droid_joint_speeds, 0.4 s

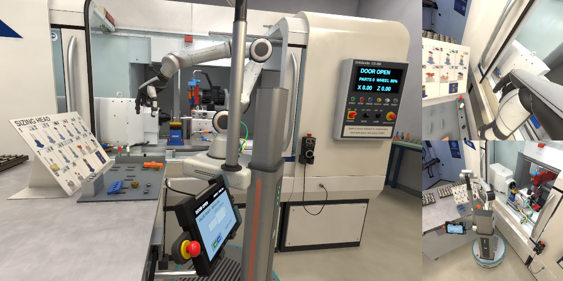R joints -26 -30 134 -34 47 33, 446 157 1192, 6 13 -99, 99 -9 5, 70, tips 21 4 176, 21 128 178, 9 62 106, -14 57 93, -30 56 84. Torso joints 582. Base. Camera -393 911 1273, 49 -85 -20, -86 -51 4

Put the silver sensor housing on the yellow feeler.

[-0.96, 0.19, 0.01, -0.89, 0.46, 1.52, 0.49, 0.000, 0.000, 0.000, 0.000, 0.000, 0.000, 0.000, 0.000, 0.000, 0.000, 0.000, 0.000, 0.000, 0.000, 0.000, 0.000, 0.000, 0.000, 0.000]
